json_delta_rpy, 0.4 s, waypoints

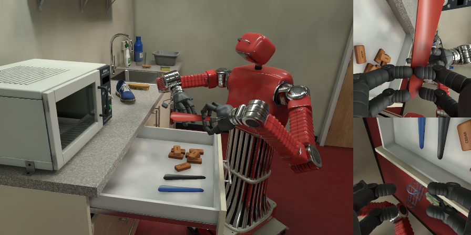R 537 33 236, 5 74 -67, -46 -57 -68, 40, tips 18 -28 130, 18 28 130, -18 28 131, -18 -28 130. L 563 140 295, 2 -92 -40, -10 -40 91, 1, tips 19 10 126, 18 -8 127, -18 -9 127, -18 18 132. Camera 1223 784 662, -58 -72 -37, -79 61 5

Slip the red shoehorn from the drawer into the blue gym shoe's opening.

{"right": {"position": {"x": -1.4, "y": -28.8, "z": 26.6}, "rotation": {"roll": 17.2, "pitch": -2.6, "yaw": 1.9}, "thumb": {"thumb_x": 0.0, "thumb_y": 0.7, "thumb_z": 0.5}, "index": {"index_x": 0.0, "index_y": 0.1, "index_z": -0.1}, "middle": {"middle_x": 0.0, "middle_y": -0.4, "middle_z": -0.1}, "ring": {"ring_x": 0.0, "ring_y": -0.1, "ring_z": -0.1}}, "left": {"position": {"x": -22.8, "y": -37.5, "z": 8.5}, "rotation": {"roll": -11.9, "pitch": 13.1, "yaw": 0.5}, "grip": 0.00, "thumb": {"thumb_x": 0.0, "thumb_y": -0.5, "thumb_z": 0.2}, "index": {"index_x": 0.0, "index_y": 4.9, "index_z": -2.5}, "middle": {"middle_x": 0.0, "middle_y": 6.3, "middle_z": -2.4}, "ring": {"ring_x": 0.0, "ring_y": -16.8, "ring_z": -10.7}}}
